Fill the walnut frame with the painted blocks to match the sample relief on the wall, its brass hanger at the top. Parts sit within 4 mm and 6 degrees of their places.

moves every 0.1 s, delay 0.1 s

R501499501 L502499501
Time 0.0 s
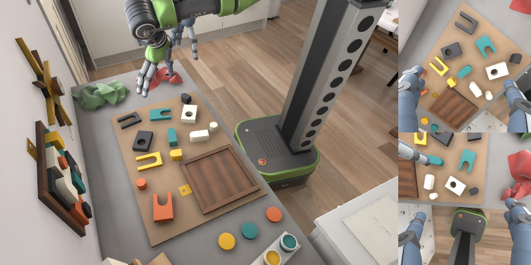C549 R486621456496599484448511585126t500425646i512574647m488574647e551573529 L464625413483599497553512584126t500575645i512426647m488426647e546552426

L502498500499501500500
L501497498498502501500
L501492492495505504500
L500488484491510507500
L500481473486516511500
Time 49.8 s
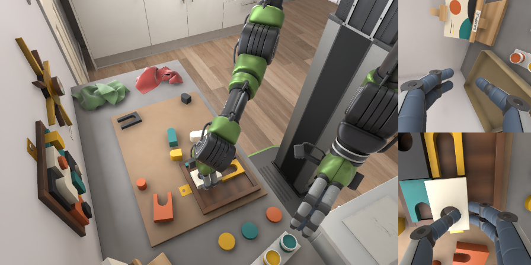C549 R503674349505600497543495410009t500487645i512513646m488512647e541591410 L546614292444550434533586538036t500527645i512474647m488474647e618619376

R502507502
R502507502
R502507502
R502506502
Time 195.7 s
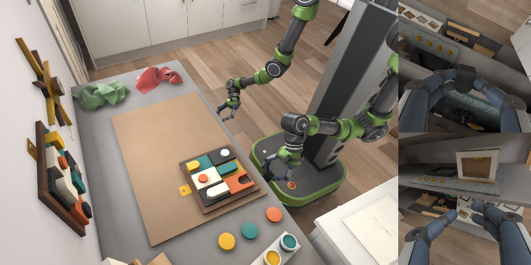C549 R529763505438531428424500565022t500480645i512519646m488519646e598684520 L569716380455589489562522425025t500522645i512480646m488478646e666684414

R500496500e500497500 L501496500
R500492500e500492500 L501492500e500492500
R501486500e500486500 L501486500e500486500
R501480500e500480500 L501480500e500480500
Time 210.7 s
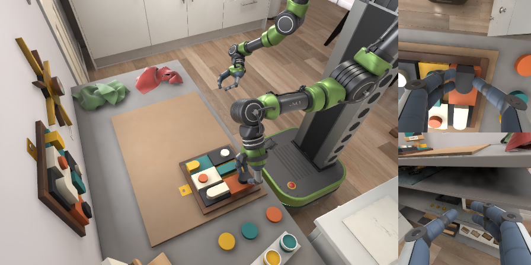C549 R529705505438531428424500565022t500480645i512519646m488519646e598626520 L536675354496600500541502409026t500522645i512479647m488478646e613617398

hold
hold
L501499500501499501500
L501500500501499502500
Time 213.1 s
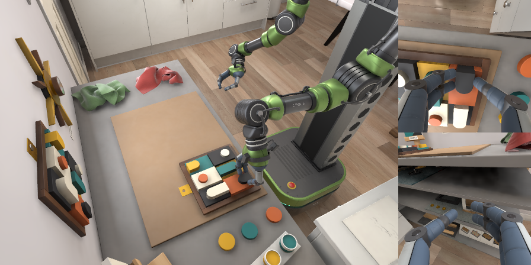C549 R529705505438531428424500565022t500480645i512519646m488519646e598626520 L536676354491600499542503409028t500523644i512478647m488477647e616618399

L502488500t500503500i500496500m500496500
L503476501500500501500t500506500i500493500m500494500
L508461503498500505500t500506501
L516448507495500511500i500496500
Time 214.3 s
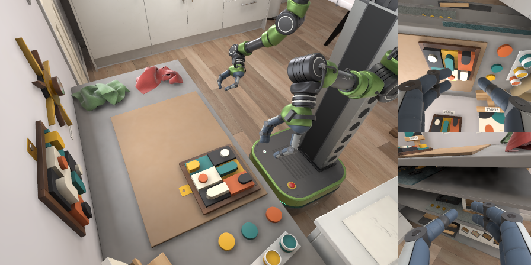C549 R529705505438531428424500565022t500480645i512519646m488519646e598626520 L552646362454587481541502409043t500531645i512470647m488471647e649627411

hold
hold
hold
hold
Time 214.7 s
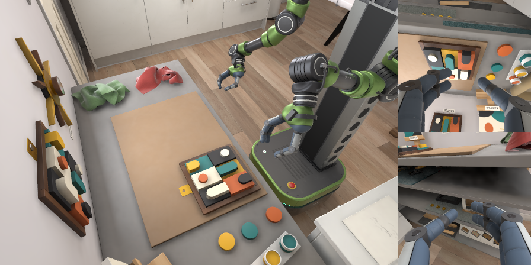C549 R529705505438531428424500565022t500480645i512519646m488519646e598626520 L552646362453586481541502409043t500531645i512470647m488471647e650627411

L501500500
hold
hold
hold
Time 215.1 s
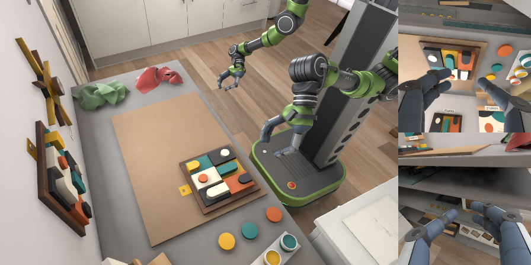C549 R529705505438531428424500565022t500480645i512519646m488519646e598626520 L552646362453586481541502409043t500531645i512470647m488471647e650627411

hold
hold
hold
hold
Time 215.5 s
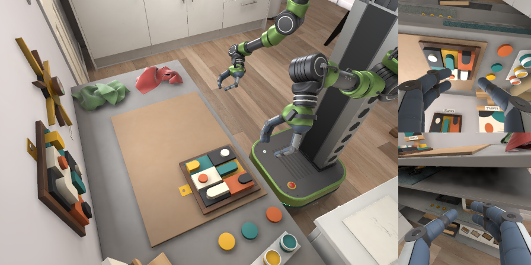C549 R529705505438531428424500565022t500480645i512519646m488519646e598626520 L552646362453586481541502409043t500531645i512470647m488471647e650627411

done
